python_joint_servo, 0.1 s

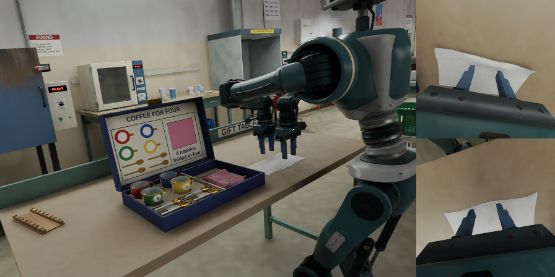R joints 84 17 -111 113 -104 71 -78, 318 -21 53, -1 0 -100, 5 100 0, 48. L joints 79 8 -101 82 -96 77 73, 433 -24 54, -5 1 -100, -4 -100 0, 48. Torso joints 423. Base. Camera -381 1001 449, 74 -63 -24, -66 -74 -10
right.servo_j([1.472, 0.298, -1.942, 1.978, -1.812, 1.245, -1.356])
right.gripper.move(0.048)
left.servo_j([1.382, 0.136, -1.764, 1.424, -1.679, 1.349, 1.272])
left.gripper.move(0.048)
torso.move(0.423)
base.move(0.000, 0.000, 0.000)

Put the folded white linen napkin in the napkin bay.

right.servo_j([1.439, 0.285, -1.960, 1.952, -1.841, 1.228, -1.338])
left.servo_j([1.360, 0.132, -1.782, 1.408, -1.703, 1.323, 1.252])
